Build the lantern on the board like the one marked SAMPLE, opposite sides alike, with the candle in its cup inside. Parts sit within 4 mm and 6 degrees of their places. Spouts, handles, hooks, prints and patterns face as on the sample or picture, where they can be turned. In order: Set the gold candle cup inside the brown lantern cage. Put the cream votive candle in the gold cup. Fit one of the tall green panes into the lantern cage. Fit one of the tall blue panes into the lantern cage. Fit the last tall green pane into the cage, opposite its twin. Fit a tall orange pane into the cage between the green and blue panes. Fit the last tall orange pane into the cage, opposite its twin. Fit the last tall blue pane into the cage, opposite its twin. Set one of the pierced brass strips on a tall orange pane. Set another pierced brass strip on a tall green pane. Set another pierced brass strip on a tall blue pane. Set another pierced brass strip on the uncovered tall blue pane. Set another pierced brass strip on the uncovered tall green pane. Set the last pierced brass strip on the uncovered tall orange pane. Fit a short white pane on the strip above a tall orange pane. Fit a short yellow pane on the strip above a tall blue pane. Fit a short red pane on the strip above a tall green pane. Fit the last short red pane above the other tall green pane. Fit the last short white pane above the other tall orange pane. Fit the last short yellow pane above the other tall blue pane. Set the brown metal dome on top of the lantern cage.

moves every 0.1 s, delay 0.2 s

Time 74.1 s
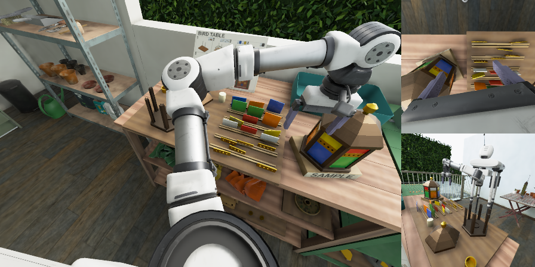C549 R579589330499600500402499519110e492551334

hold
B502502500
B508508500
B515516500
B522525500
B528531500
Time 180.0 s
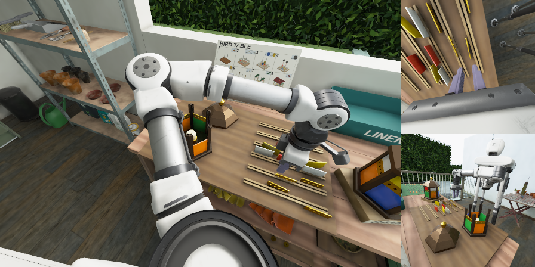C549 R566617310499600500449500414020e478548330

R503527496
R500514500
R500505501
hold
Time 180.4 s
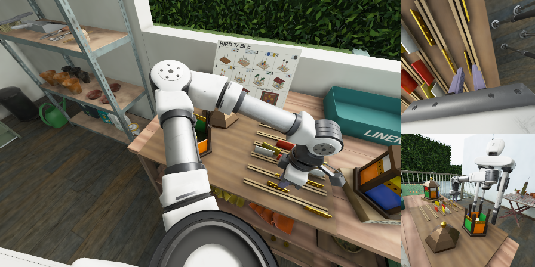C549 R568629307499600500449500414020e484553333

R500501500
hold
R500500500
hold
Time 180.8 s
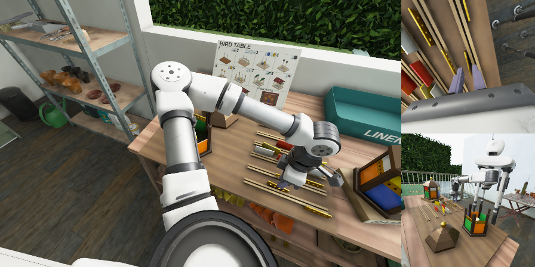C549 R568630307499600500449500414020e484554333

hold
R499509500
R499519500
R500521500
R500516500
R500509500
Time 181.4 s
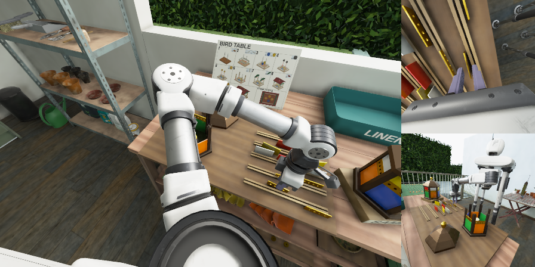C549 R568635307499600500449500414020e485556334

hold
hold
R500500501500499500480
hold
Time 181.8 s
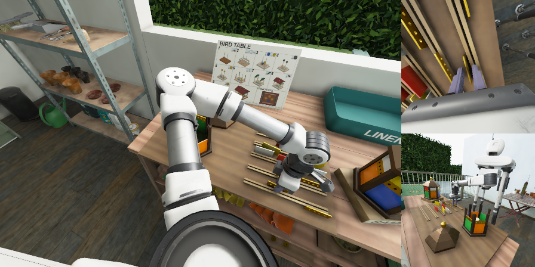C549 R568638307500600500449500414020e485558335

hold
hold
hold
hold
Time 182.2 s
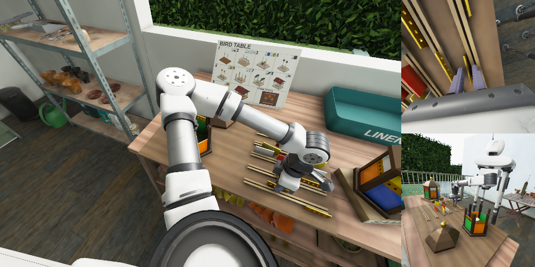C549 R568638307500600500450500414005e485558335

R500498500
R500492500500501500500
R500483500
R498470501500505500500
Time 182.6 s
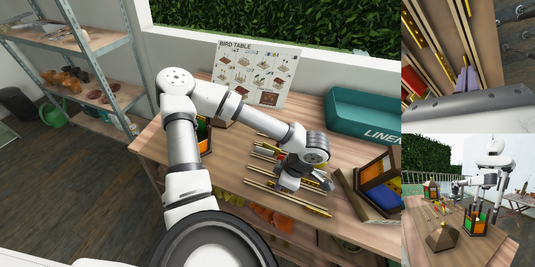C549 R568637307499600500449500414002e485557334

R494460503500509500500
R488455506500511500500e478487490
R481454510500512500500
R473458515500512501500
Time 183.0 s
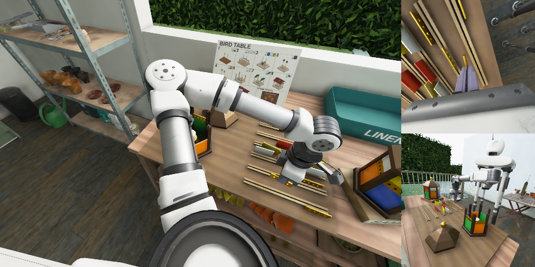C549 R565621309500600500440500420002e479551331

R467463518499512501500
R462470520499512500500
R459476522500512500500
R457480523500512500500
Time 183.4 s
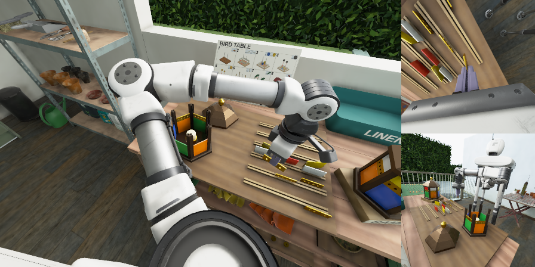C549 R552605316500600500426500432002e462549324

R456484524500513501500
R454488524500513501500
R454491525500512501500e466502470
R453493525500512500500e469500468
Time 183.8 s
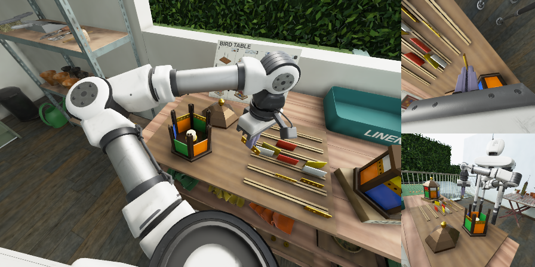C549 R536598325500600500416500445002e449553316

R453494525501512500500e473498468
R453496525501512500500e478498470
R453498525500513501500e481493470
R453499525500513501500e484494473
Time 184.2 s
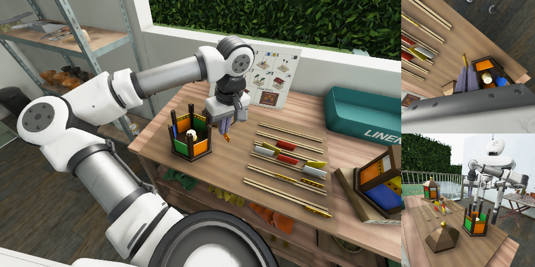C549 R516595335500600500408500461002e435555303

R453500525501512501500e486503479
R453500525501512500500e489502481
R453501525500513500500e492496482
R453501525500513501500e494499487
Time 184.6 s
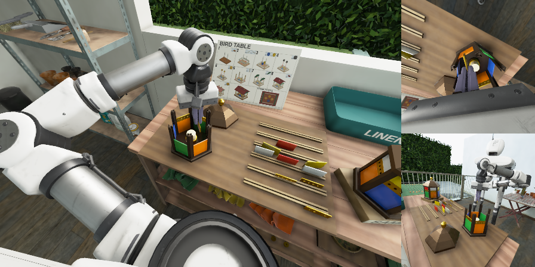C549 R496595346500600500402500479002e428554292

R456502523500512501500
R468505517501509500500
R481508510501505500500
R492506505500503501500
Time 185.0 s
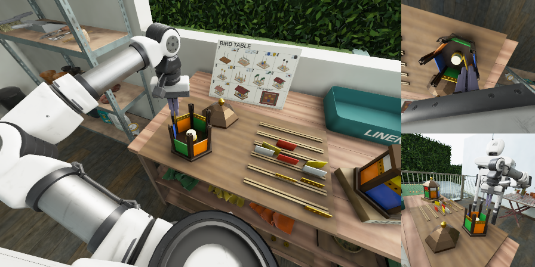C549 R477595356500600499400500496002e425555286

R497502502
hold
R500500500
hold
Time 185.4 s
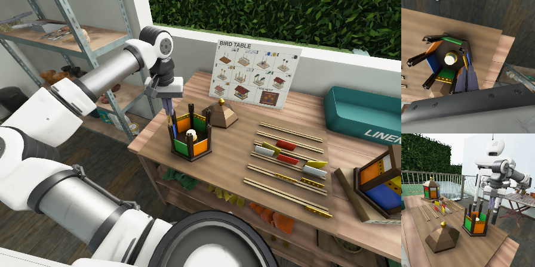C549 R474597358500600499400500500002e424557286

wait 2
R500504500
R500508500
R500510500
R501511500
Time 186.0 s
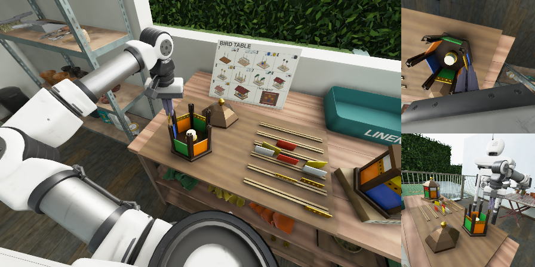C549 R474599359499600499400499500002e424558286

R500516500
R500522500
R500528500
R500530500
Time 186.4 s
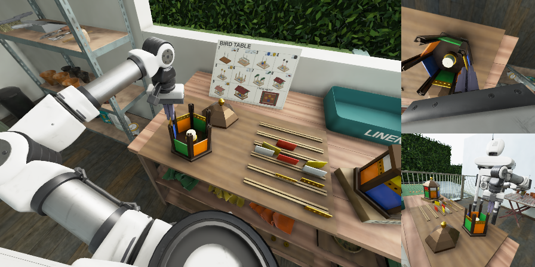C549 R474604359500600499400500500002e423560286

R500524500
R500514500500500500518
R500507500
R500502500
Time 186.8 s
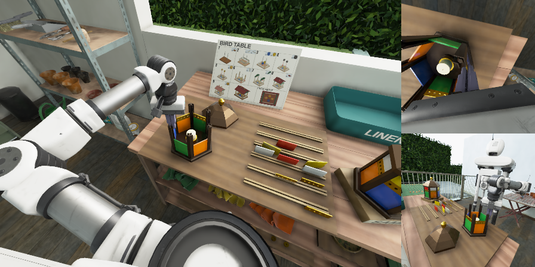C549 R474616359500600499400500500002e422566286

hold
hold
hold
hold
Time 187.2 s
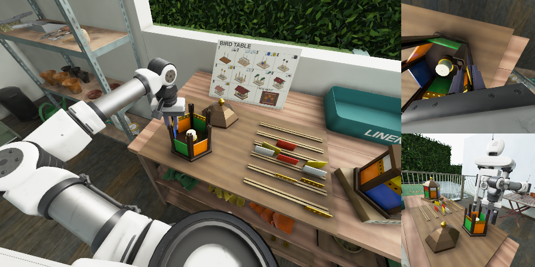C549 R474616359500600499400500500020e422567286

hold
R500492500
R500482500
R503470499500497500500
R509463497500494500500
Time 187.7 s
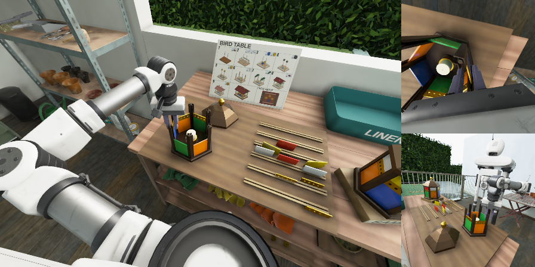C549 R474613359500600499400500500020e422565286

R522464491500491500500
R535471486500488500500
R544482482500487500500
R548491481500487499500
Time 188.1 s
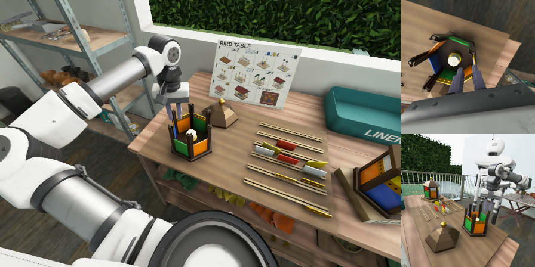C549 R482598355499600499401499487020e425556288

R549496480500487499500e513484514
R549499480500487500500e516482516
R549500480500487500500e518482518
R549501480500487499500e520486520
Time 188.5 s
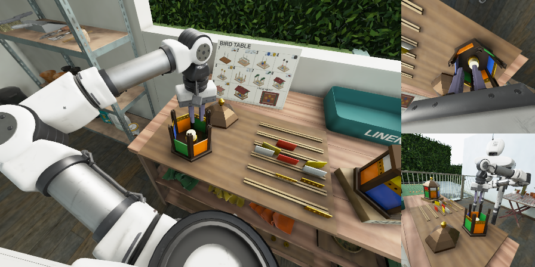C549 R500596347499600500404499471020e429551292

R549501481500486499500e521498527
R549502480500486499500e524500529
R550503480500487499500e528502532
R549504480499487500500e531503533
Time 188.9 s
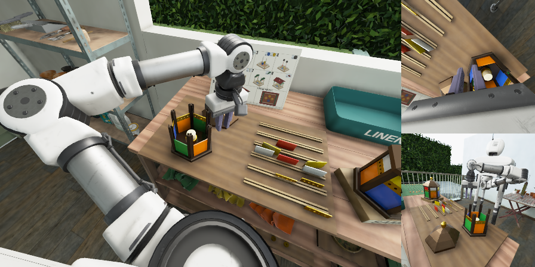C549 R521596339499600500412499452020e438546301

R549506480499487500500e535500531
R549508481500487499500e537505531
R548510480500487499500e540504529
R547513481500487500500e542499525
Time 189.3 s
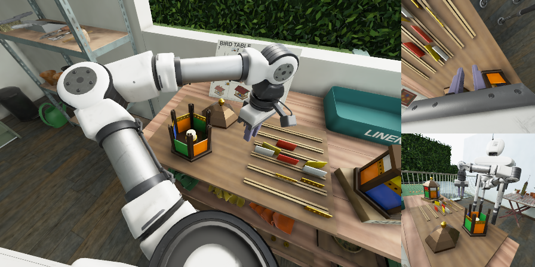C549 R545599329499600500424499435020e455546318

R546517481500487500500e545508526
R545521482500486499500e545513524
R541527483500486499500e543509518
R537532485500487500500
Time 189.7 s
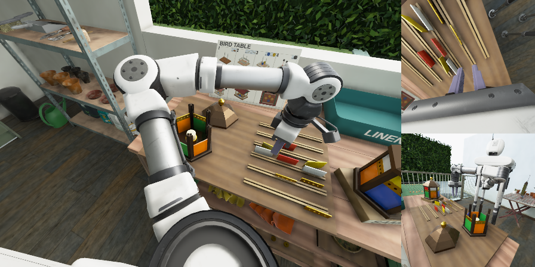C549 R564606321499600500439499421020e475549329

R528539488500487500500
R519543492501488499500
R510536496501492499500
R504524499500495499500
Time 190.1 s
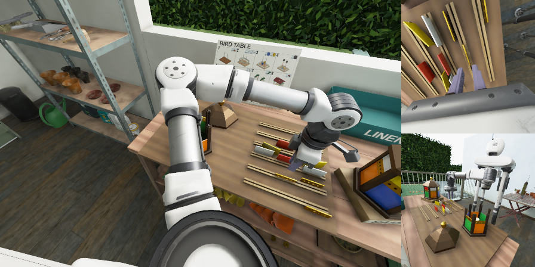C549 R576620316499600500453499412020e487551333

R500512500
R499505500
hold
hold
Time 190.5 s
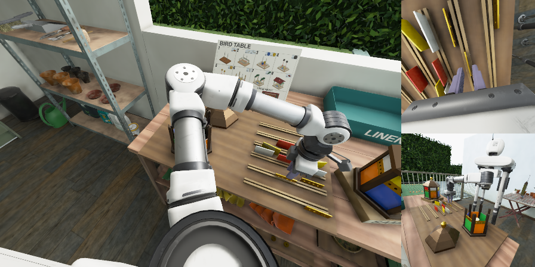C549 R578629315500600500459500409020e491556335

R500500500
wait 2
R500505500
R500511500
R500516500
R500517500
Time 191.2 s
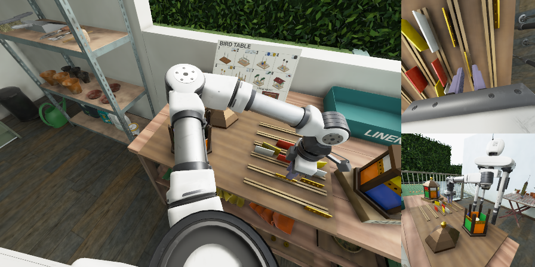C549 R578631315500600500459500409020e491557336

R500514500
R500510500
R500505500
hold
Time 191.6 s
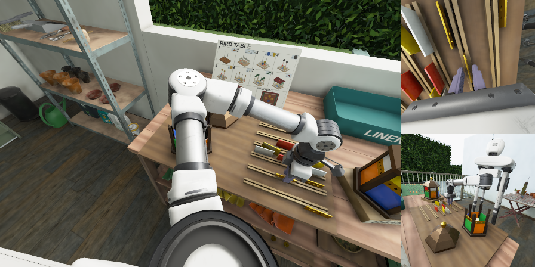C549 R578637315500600500459500409020e492560336

hold
R500500500500500500480
hold
hold
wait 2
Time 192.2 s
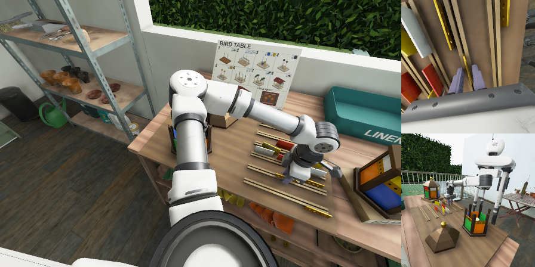C549 R578638315500600500459500409020e492560336

hold
R500496500
R500489500
R499478500500503500500
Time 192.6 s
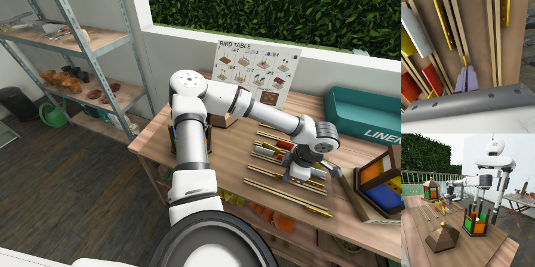C549 R578638315500600500459500409002e492560336

R497465502500509500500
R493457504500513500500
R487454508500515501500
R481455512500517501500
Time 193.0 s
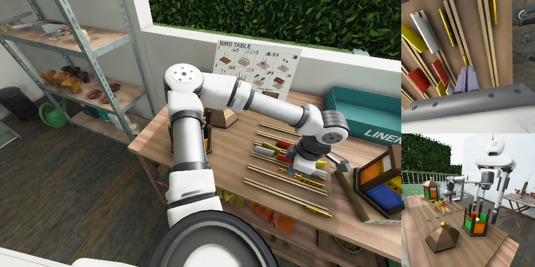C549 R576624316500600500449500414002e488554334

R474459517500517500500
R468466520500517500500
R464472522499517501500
R461477524500517501500
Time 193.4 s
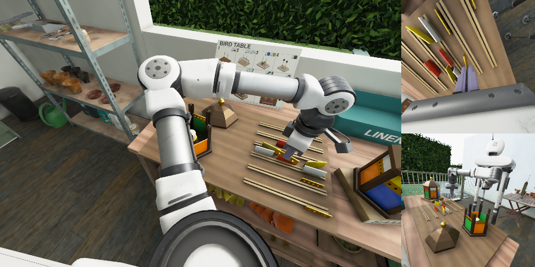C549 R566606323500600500429500429002e476549330

R459481526500516500500
R458485526500516500500
R457489527500517501500
R457492527500517501500e470505482
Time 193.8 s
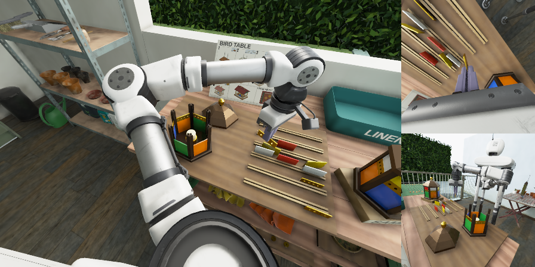C549 R551598332500600500416500446002e464551325

R456494527500517500500e471498478
R456495527501517500500
R456497528501517501500e477500480
R457500528500517501500e480497480
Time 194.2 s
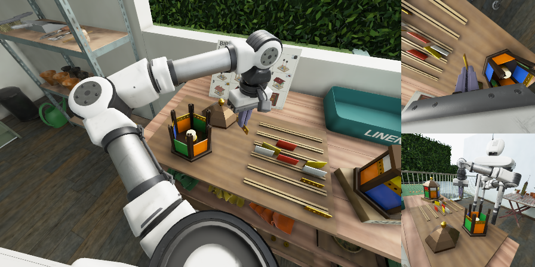C549 R530595345500600500404500472002e447554315

R457501527500516501500e482502483
R464504522500514500500e486509489
R477507514500510500500e491504492
R488507507501506501500e495496493
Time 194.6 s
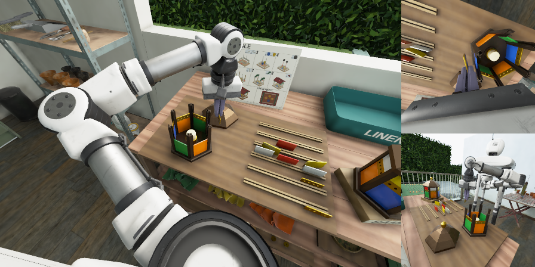C549 R513595356500600499400500495002e439556308

R495504503e498490494
R498501501e500491496
Re500496498
hold
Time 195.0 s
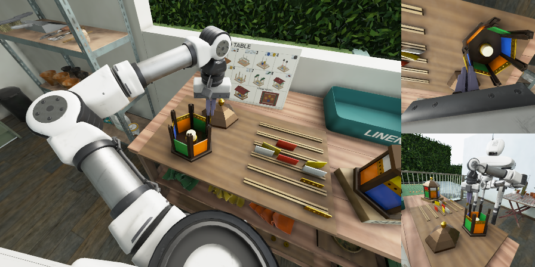C549 R509597358499600500400499500002e438554306

hold
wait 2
R500504501499500500500
R500508501
R500510500
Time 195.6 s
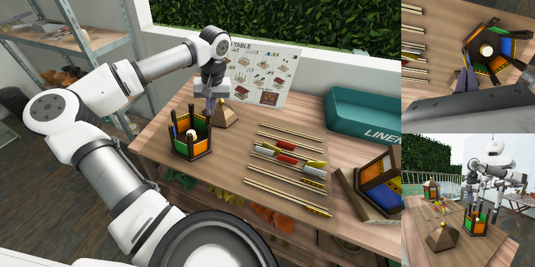C549 R510597358499600500400499500002e438553305

R500511500
R500516500
R500522500
R500528500
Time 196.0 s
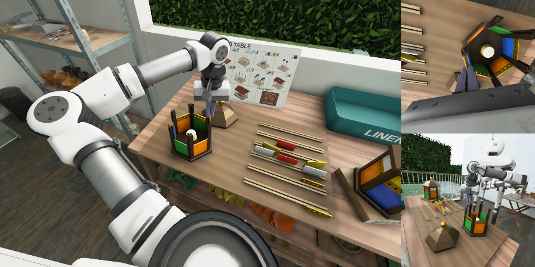C549 R510601358499600499400499500002e438555306

R500530500
R500524500
R500515500500500500518
R500506500
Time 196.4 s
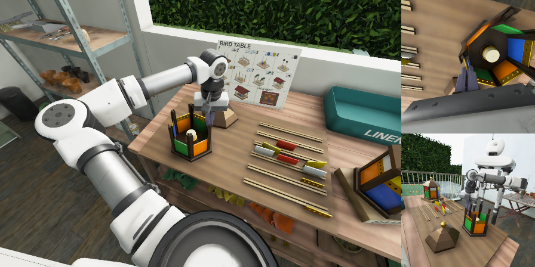C549 R510612358499600499400499500002e437560307

hold
R500500500
hold
hold
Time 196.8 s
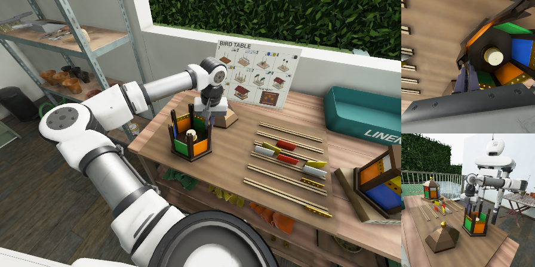C549 R510616359499600499400499500012e436562307

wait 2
R500492500
R500482499
R504470498
R509462496500498500500
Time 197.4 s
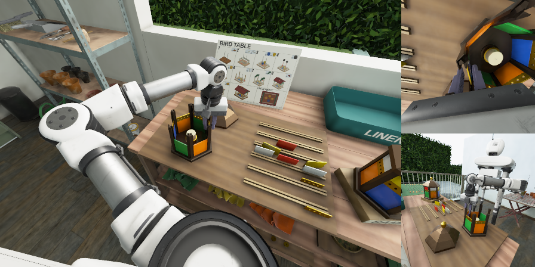C549 R510614358499600499400499500020e436560306

R521462489500492500500
R533469483500486500500
R542482479500483500500
R546493477500482499500e524479513
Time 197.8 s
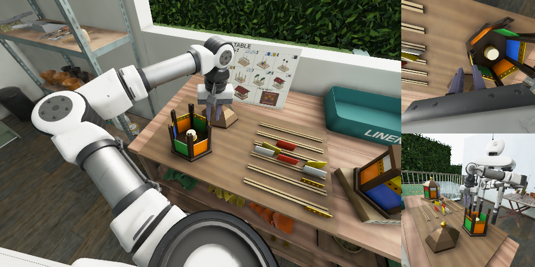C549 R516599355499600499400499492020e441551308

R547499476500482499500e526483515
R547500475500482500500e528498522
R548501475500482500500e530500523
R548503476500482499500e533502523
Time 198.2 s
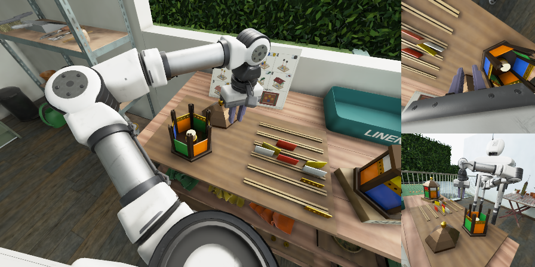C549 R535596345499600500406499466020e452546316

R547503475500483499500e536503523
R547504475499483499500e539501521
R547506475499482500500e543507522
R547508476500482500500e545505519
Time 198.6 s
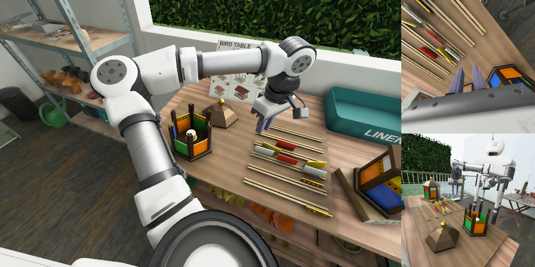C549 R553597335499600500416499446020e464546323

R547511476500482499500
R546512476500482499500e546503512
R545516476500482500500e547513513
R543521478500483500500e547511509
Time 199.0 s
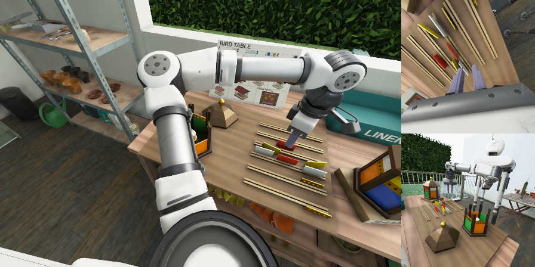C549 R575601324499600500436499423020e488547332

R540527480500486500500
R535532481501489499500
R528540485501493499500
R519543490
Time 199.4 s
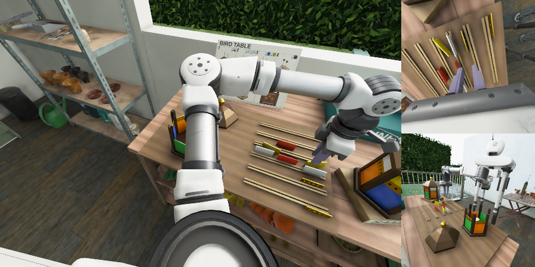C549 R593611314499600500455499411020e507551335

R510536495
R503525499
R500513500
R500505500
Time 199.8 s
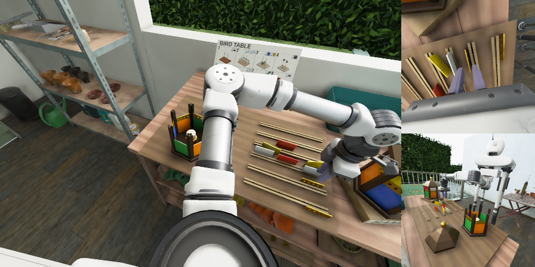C549 R600626310499600500459500409020e514557336

hold
hold
hold
hold
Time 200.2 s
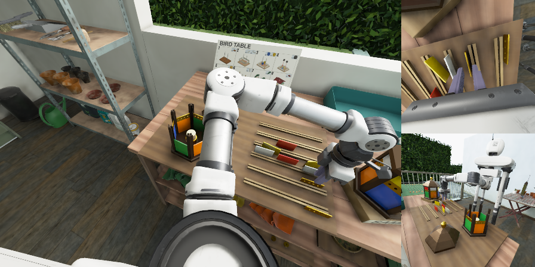C549 R600629310500600500459500409020e515558336

hold
R499510500
R499520500
R499521500
R499517500
R500509500
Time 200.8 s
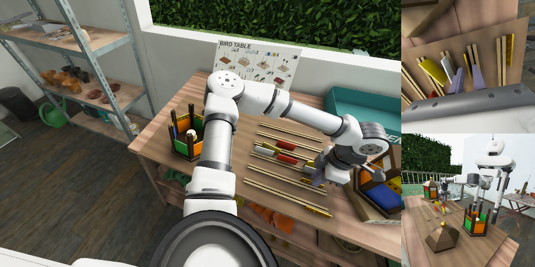C549 R600635310500600500459500409020e515560336

hold
hold
R500500500500500500480
hold
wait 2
